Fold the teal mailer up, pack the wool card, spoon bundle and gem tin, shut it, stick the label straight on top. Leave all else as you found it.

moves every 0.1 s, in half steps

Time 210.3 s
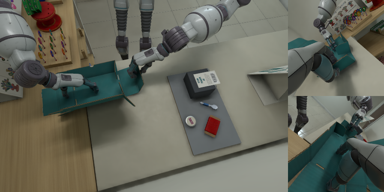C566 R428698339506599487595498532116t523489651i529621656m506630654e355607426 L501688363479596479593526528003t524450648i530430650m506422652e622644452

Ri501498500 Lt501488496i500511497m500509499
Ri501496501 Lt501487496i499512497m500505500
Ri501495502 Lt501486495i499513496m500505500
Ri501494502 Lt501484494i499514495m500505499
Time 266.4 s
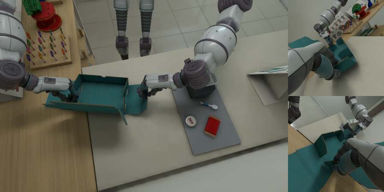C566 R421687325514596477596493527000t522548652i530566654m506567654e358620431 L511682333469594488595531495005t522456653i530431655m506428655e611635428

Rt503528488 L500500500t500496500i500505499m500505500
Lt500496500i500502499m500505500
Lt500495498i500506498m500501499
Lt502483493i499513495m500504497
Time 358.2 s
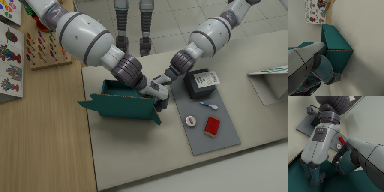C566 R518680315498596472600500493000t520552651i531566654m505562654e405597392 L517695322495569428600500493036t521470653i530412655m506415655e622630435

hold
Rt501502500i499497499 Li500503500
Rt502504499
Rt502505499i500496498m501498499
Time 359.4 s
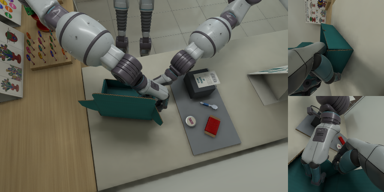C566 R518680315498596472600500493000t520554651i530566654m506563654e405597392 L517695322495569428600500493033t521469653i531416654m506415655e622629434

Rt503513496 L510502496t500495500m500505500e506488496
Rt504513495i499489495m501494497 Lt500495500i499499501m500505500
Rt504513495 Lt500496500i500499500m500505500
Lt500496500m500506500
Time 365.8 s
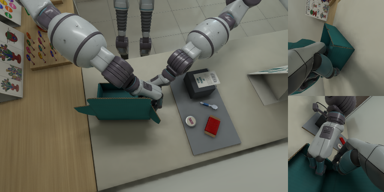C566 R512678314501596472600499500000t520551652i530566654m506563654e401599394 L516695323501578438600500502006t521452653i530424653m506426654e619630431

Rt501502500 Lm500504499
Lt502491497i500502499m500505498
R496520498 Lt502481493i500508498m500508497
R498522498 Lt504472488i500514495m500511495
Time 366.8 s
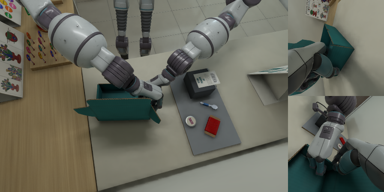C566 R513679314501596472600499500000t520550652i530564654m506562654e401599394 L515695322501578438600500502003t522450653i530426653m505426654e619630431

L490502504500494500500t502483494i499506498m501508497
Lt502486495i500503499m501506497
Rt501502500i501502501 Lt501488496i500502500m500506498
Rt501502499 Lt501489497i500501500m500505498
Lt501491497
R496520500i500503501 Lt501491497i501500500m500504498
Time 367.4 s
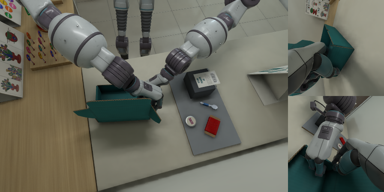C566 R513679314501596472600499500000t520550652i531563654m506562654e401599394 L515695323503578438600500505005t521451653i529425653m506426654e619631432

R494506500500496502500 Lt501492497i500499500
R490494500500494502500e496490500
R488486498500494502500
R488480498500494500500m500501500 Lt501493498
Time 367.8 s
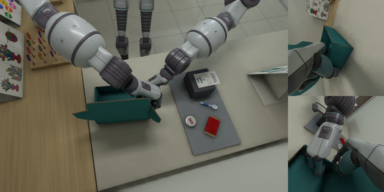C566 R511676314501596472600500504000t520550652i531566655m506562654e400598394 L514695323503578438600500504005t522450653i529423654m506426654e618631432

R492490502 Lt501494498
Ri500499500
Lt500497499i501500500m500503499
Rt500502500
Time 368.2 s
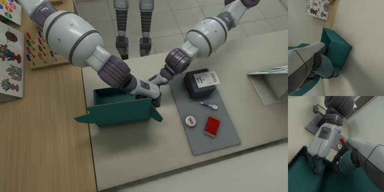C566 R510675314502596472600500505000t521551652i531566655m506563654e399598394 L514695323503578438600500504006t522450653i530423654m505426654e618631432

Ri500499499
Li500501500
R500506502
R498512502
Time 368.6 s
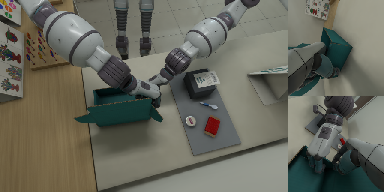C566 R510676314502596472600500505000t520551652i531566654m506563654e400598394 L514695323503578438600500504006t522451653i530423654m505426654e618631432

R498518500i499498500
R498520500
R500520500t501502500
R500522502
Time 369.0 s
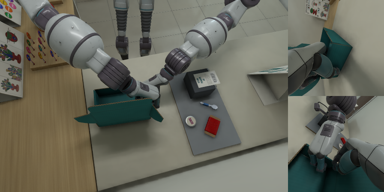C566 R510679314502596472600499505000t520550653i530564654m506563654e400600395 L514695323503578438600500504006t522451653i530423654m505426654e618631432

R500520502
Rt501503499 Lt499496499
Lt499495498
Lt500494498i500502499
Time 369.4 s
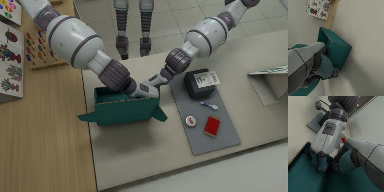C566 R510681314502596472600500505000t520550653i530564654m506563654e400601395 L514695323503578438600500505006t522451653i530423654m505427654e619631432

Lt500493498
Ri501501500
hold
R500496500
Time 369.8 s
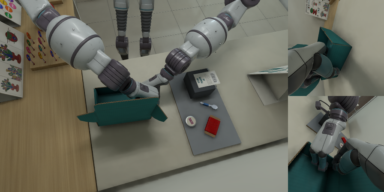C566 R509681314502596472600500505000t520551652i531564654m506563654e400601395 L514695323503578438600500505005t522451653i530423653m505427654e619631432

R498484500
R494472498e490478496
R494466498 Lm501502499
R482468498 Lt500497499i499501500
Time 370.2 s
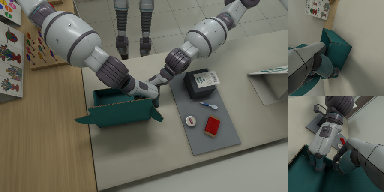C566 R508675314502596472600500505000t520551652i531566655m506563654e398598395 L514695323503578438600500504005t522450653i530423653m506426654e619632432

R466470498
R448472495
R442476497i499498500
R442476495e460484515
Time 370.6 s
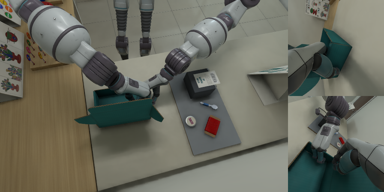C566 R498669313502596472600499505000t520551652i530566655m506563654e391595397 L514695323503578438600500504006t522451653i529423654m506426654e619631432

R442474493i499498499
R454480495
R476492500
hold
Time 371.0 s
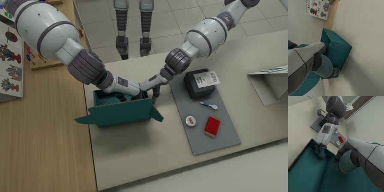C566 R491666312502596472600499505000t520551652i530566654m506563654e385593399 L514695323503578438600500504006t522451653i529423654m506426654e619631432

hold
hold
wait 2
R500500498
R500498498
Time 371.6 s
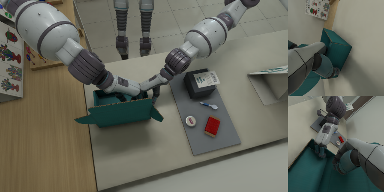C566 R491666312502596472600500505000t520551652i530566654m506563654e385593399 L514695323503578438600500504006t522451653i529423654m506426654e619631432

Rt501503500
hold
hold
R480528504500494500500
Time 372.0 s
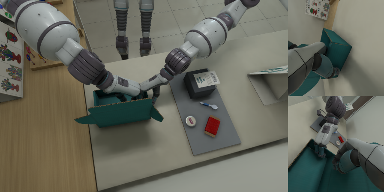C566 R491666312502596472600500505000t520552653i530566655m506563654e385593399 L514695323503578438600500504006t522451653i529423654m506426654e619631432

R460554507502488500500i500497499
R446574509504486500500e488542518
R448568505504486500500e494536514
R454568505504486500500t501502499e498536514 Lt500495499i501502499
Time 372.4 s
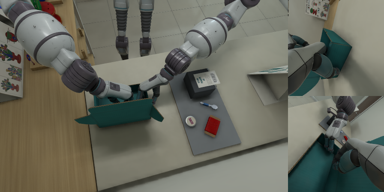C566 R482678313504597474599500514000t520552653i530566655m506564654e383600402 L514695323503578438600500504006t521451653i529423654m506426654e619631432

R464568508502488500500 Lt500496499i501501499m500502499
R478564504502494502500
R492558500 Lm500503499
R502546500 Lt500497499m500503499
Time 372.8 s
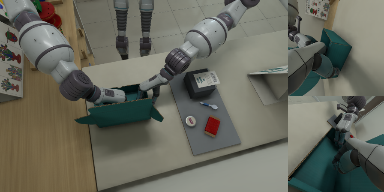C566 R476691314505597476598500519000t520552652i530566655m506563654e385608404 L514695323503578438600500505006t521450653i530423653m506426654e619631432

R502536502
R500526500
R498524500e508508500
R500518500e504502500
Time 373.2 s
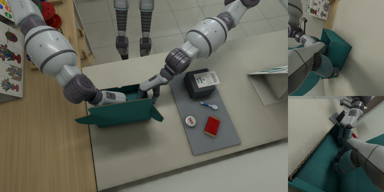C566 R477696314505597476598500519000t520551653i530565654m506563654e387611404 L514695323503578438600500504006t521451653i530423653m506426654e619631432

Ri500499500
hold
Lt501495499i499502500
L500500498500498500500t501493498i499503499m500504498
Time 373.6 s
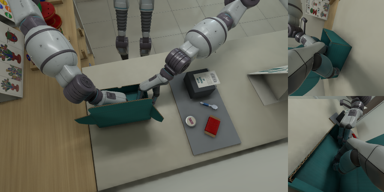C566 R477696314505597476598500519000t520551653i530564654m506563654e387611404 L514695323503578438600500505006t521451653i530423653m506426654e618631432

Rt501502500 L496500496496494500500i500504499
L494500494490490500500
Rt501502499 L492500490488486498500m500504499
L492498488486486498500i500502500
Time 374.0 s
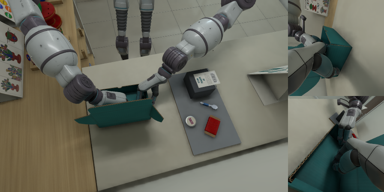C566 R477697314505597476598500519000t520550653i530564654m506563654e387611404 L514695322508575434599500512005t522451653i530425653m506426654e617636435

Ri500501500 L490498486486486500500
L492498486486486500500
Rt500502499 L494502490486490498500
Ri501502501 L496508496486496498500
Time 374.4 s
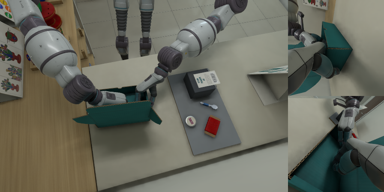C566 R477697314505597476598500519000t520550652i530563653m506563654e387611404 L513695321514569429598500519005t522452653i530425653m506426655e613644439

L498514498486500498500
L498518498486500498500
L498522498488500498500
L498524498490500498500
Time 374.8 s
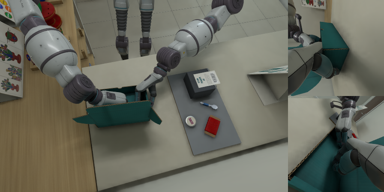C566 R477697314505597476598500519000t520550652i530563654m506563654e387611404 L513696321515563424598500519005t520452653i530426653m506426655e611648443

L498524498492500498500t503491497i500499500
Lt502490497
hold
hold
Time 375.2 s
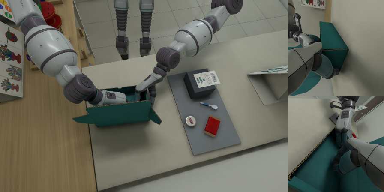C566 R477697314505597476598500519000t520549652i530563653m506563654e387611404 L513697321515563424598500520006t519452653i530425653m506426655e611649443

Lt503492498m500503499
Lt501497499m500501499
Ri501503501 Lt500501500m500499500
Li500499500
L500518498490500498500i500498500m500499500
L502518498t501500500i500497501m500498500
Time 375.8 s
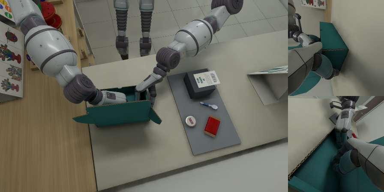C566 R477697314505597476598500519000t520549652i531563653m506563654e387611404 L513697321515564424598501520009t518454653i530425652m505425655e611649443

Ri500503501 Lt501502500i500494501m500496500
Lt502509499i501488501m500494500
Lt502516500i501481502m500491500
Lt502513500i501479502m500494500
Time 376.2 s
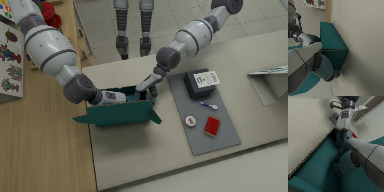C566 R477697314505597476598500519000t520550652i530563653m506563654e387611404 L513697321515564424598501520024t520462653i530417653m505419654e611649443

Lt501507500i501482501
Li501486501
hold
Li501496501
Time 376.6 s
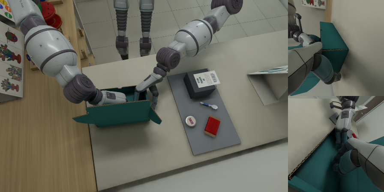C566 R477697314505597476598500519000t520550652i530563653m506563654e387611404 L513697321515563424598501520041t521469653i530400655m505415655e611649443

Li501498500
Li501500500
Li501501500
Li501503501
Li501504501
L502520498i500505500
L502518498i500505500
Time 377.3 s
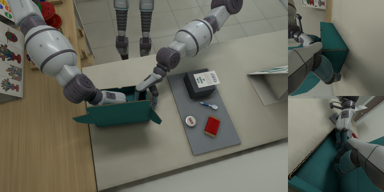C566 R477697314505597476598500519000t520550652i530564654m506563654e387611404 L512697321514563424598501519040t521469653i530402655m505415655e611649443

L502512498496502496500i501506499
L500502498500504496500i501506500
L500494498502504498500i501505499
L498486498504504500500
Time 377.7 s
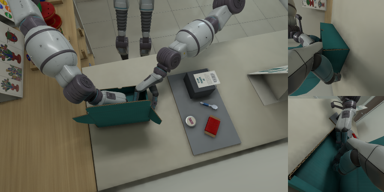C566 R477697314505597476598500519000t520550652i530563653m506563654e387611404 L512696321513565425598500518037t521469653i530408655m505415655e612646441

L498480498506504500500
L498480498508504500500
L498490500
Li499501501
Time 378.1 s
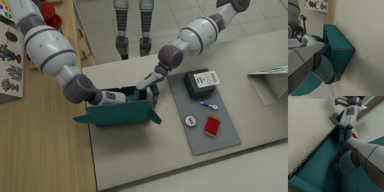C566 R477697314505597476598500519000t520550652i531564654m506563654e387610404 L512692320511568427599500515036t521469653i530410654m505415655e614642438

Li499502501
Li500503500
Li500503500
Li500503500
L500506498
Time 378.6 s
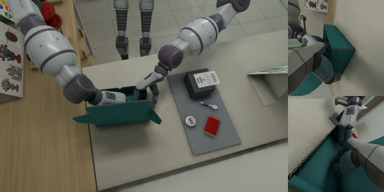C566 R477697314505597476598500519000t520550652i531564654m506563654e387610404 L512692321511568427599500515034t521469653i530413655m505415655e614642438

Li500502500
L500506498
hold
Ri500501501
hold
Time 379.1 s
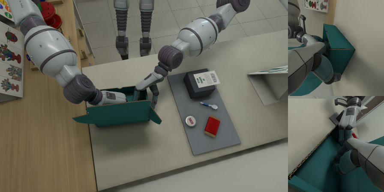C566 R477697314505597476598500519000t520550652i530563654m506563654e387611404 L512693320511568427599500515033t521469653i530415655m505415655e614642438

L502480502502500502500t501504500i500496500m500496500
L502438506504498502500t501505500i500495500m500495500
L504412504510494506500e520460482
L506420502520486510500t500502500
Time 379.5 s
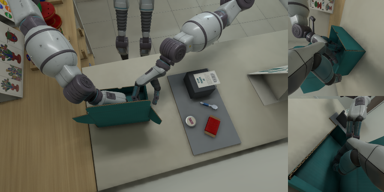C566 R477697314505597476598500519000t520550652i530563654m506563654e387610404 L512680322511571431598502518042t522474653i530410655m505411655e617638436

L514434496528482514500
Ri500502500 L520444496532480514500
L528444492532480516500
L532448492530480516500
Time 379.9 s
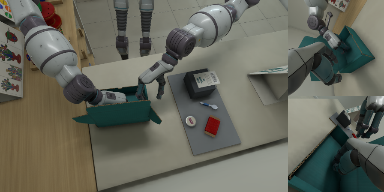C566 R477697314505597476598500519000t520550652i530563653m506563654e387610404 L517668322511585448594508533043t522474653i530410655m505410655e619631432

L536450490530480516500
L536450490530480514500
L538450489532480514500
L538452489530480516500
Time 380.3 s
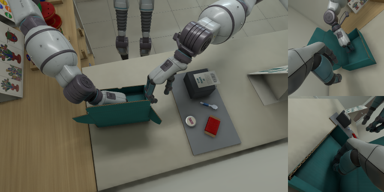C566 R477697314505597476598500519000t520550652i530563653m506563654e387611404 L524658321506595468587510548043t522474653i530410655m505410655e621626430

L538452487530480516500
L538454485530480514500
L536452476530480514500
L530456468530480516500
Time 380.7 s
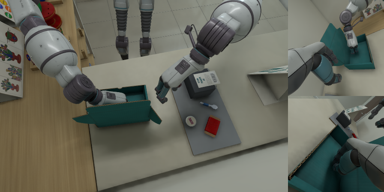C566 R477697314505597476598500519000t520550652i530563653m506563654e387611404 L531648319498599488578509561043t522474653i530410655m505410655e622621427

L523458458530480516500
L515466448530480514500
L507470442530482514500
L501476438530480514500
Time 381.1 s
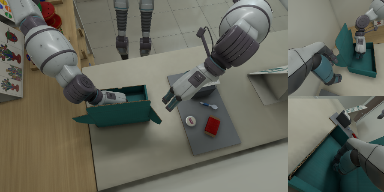C566 R477697314505597476598500519000t520550652i530563653m506563654e387610404 L534641310486599509569503573043t522474653i530410655m505410655e616617419

L481482438522484512500
L449492437512492506500e437482443
L431510449e437490451
L432528465
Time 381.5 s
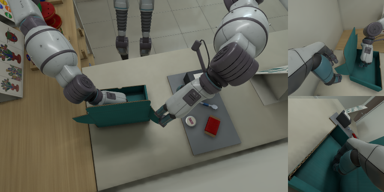C566 R477697314505597476598500519000t519550652i530563653m506563654e387611404 L524641299481597517565500576043t522474653i530410655m505410655e603614407

R498510500 L452548485
L478564498
L498572502498498500500
L504570500
